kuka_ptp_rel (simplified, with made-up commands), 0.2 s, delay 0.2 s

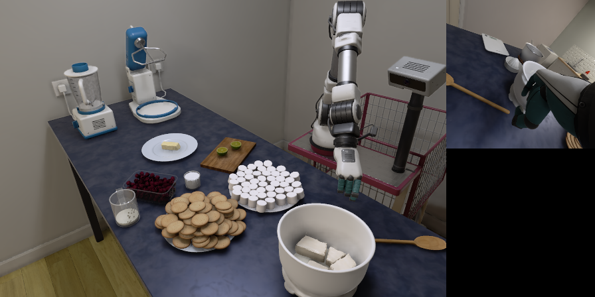R joints -31 13 2 117 27 7 -29, 742 239 136, 7 8 -99, 79 60 11, 15, tips 17 26 106, 17 68 108, 6 44 75, -10 40 66. Camera 1478 556 739, -56 -65 -51, -74 67 -5

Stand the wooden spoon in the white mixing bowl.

PTP_REL {A1 -0.14, A2 4.38, A3 2.17, A4 -0.70, A5 -0.20, A6 -3.82, A7 0.18}
GRIP(14.7)
